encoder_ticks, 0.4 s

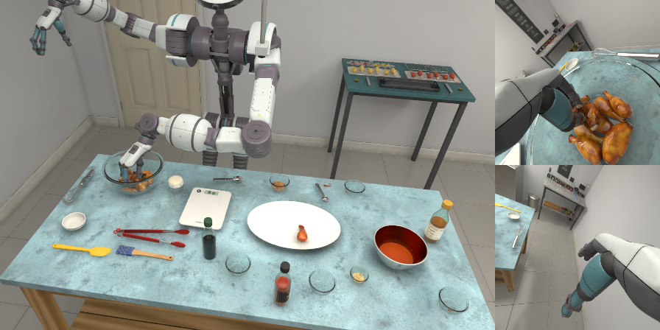R joints 111 131 -67 116 94 -86 5, 192 -740 449, 1 0 -100, 94 -34 1, 119, tips 21 -14 152, 30 130 154, 6 130 155. L joints 75 10 -93 107 25 -82 76, 548 -239 57, 9 2 -100, -92 38 -8, 14, tips 22 -39 152, 30 -73 154, 6 -73 154. Torso joints 561. Base. Camera 1605 469 1060, -78 -16 -61, -22 97 3
3311,3537,1290,3367,3122,1074,2100,119,21,-14,152,30,130,154,6,130,155,2905,2167,993,3261,2333,1117,2915,14,22,-39,152,30,-73,154,6,-73,154,561,0,0,2048

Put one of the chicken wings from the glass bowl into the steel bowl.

3310,3536,1290,3367,3122,1074,2100,119,21,-14,152,30,130,154,6,130,155,2935,2167,1017,3284,2376,1090,2909,1,22,-43,151,30,-70,153,6,-71,153,561,0,0,2048
